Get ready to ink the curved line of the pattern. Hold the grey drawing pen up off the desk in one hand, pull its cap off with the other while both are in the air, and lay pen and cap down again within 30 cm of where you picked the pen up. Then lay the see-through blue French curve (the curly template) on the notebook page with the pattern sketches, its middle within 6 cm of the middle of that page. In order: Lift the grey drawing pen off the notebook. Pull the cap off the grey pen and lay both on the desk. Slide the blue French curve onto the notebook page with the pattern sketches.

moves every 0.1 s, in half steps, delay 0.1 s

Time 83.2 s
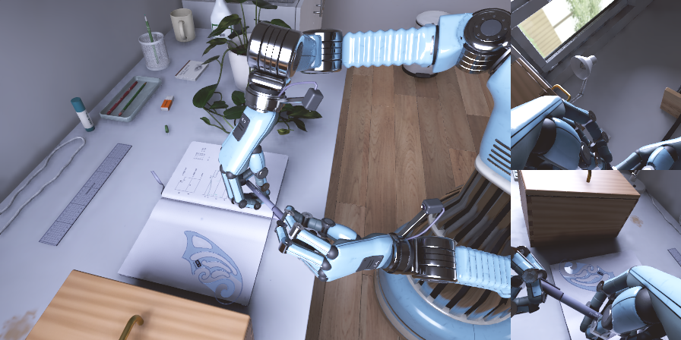C547 R502617347551586503422547458000t517589623i526594628m507590626r491563567l479561559e536592425 L514612330435498576572531562000t516415624i526407628m506406628r491437565l479439557e638658324

Rt500502498i498493499m499497501r499500496l501500497
Rt499498500i499498500m500501502l501500497
Rt499497500i500499500m500503502r500500497l500500498
Rt499493501i502504500m500508502r500500501l501500501
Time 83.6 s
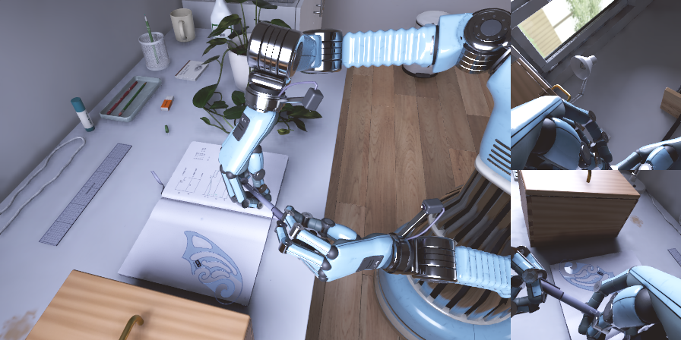C547 R502617347551586503422547458000t517588622i527591628m506587626r490563562l479561555e536592425 L514612330435498576572531562000t516415624i526407628m506406628r491437565l479439557e638658324

Rt499486503i501513501m500512502r500501504l501500502
Rt499481503i500519501m500519502r500500505l501500508 Lm500501500
Rt499482503i500517500m500518501
Rt500486502i499510499m500513500r500500503l501500505
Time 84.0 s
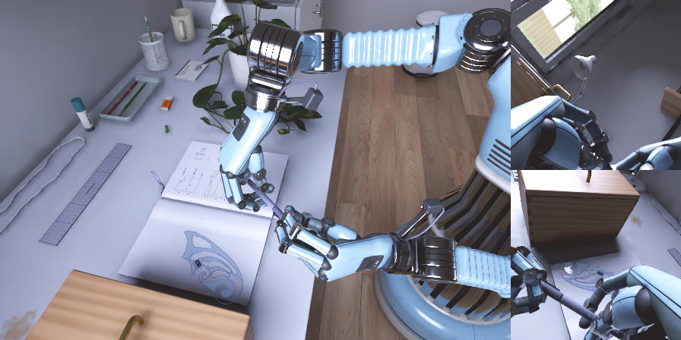C547 R502617347551586503422547458009t516575624i528603629m506599629r491563565l479561558e536592425 L514612330435498576572531562000t516415624i526407628m506406628r491437565l479439557e638658324

Rt500492501i498503499m500506499r500500503
Rt500497500
Rt500500499i499500499m501500499r499500503
hold
